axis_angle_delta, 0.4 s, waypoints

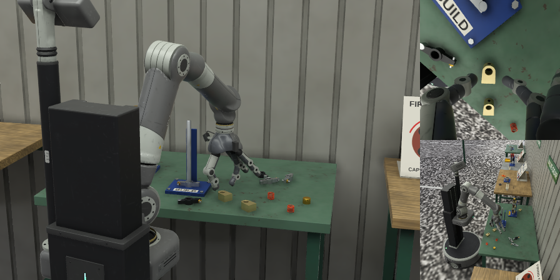R 536 -61 62, 0 0 -100, 89 -45 0, 47, tips 0 -37 175, 30 122 159, 0 34 178, -30 125 157. Base. Camera -1255 -839 757, 87 41 -27, 42 -91 1

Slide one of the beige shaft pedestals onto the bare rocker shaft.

position: -0.1 0.2 -2.2; rotation: -0.06 -0.63 0.77 0.2; gripper: 3.9; thumb: 0.0 0.4 0.0; index: 0.0 0.2 -0.2; middle: 0.0 -0.4 0.0; ring: 0.0 0.0 0.0
base: 0.0 0.0 0.0
